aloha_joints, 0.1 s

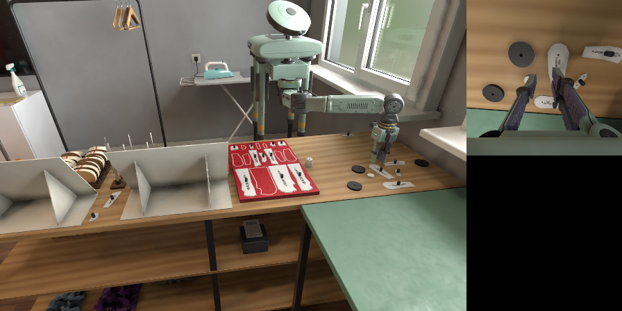R joints 12 101 -87 75 -80 96 -124, 768 260 76, -1 -1 -100, -13 99 -1, 28. Torso joints 552. Base. Camera 1706 -427 666, -87 5 -49, 8 100 -4
[0.218, 1.767, -1.527, 1.308, -1.388, 1.673, -2.170, 0.23, 0.552, 0.000, 0.000, 0.000]

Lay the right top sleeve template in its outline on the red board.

[0.161, 1.738, -1.551, 1.280, -1.414, 1.638, -2.157, 0.23, 0.552, 0.000, 0.000, 0.000]
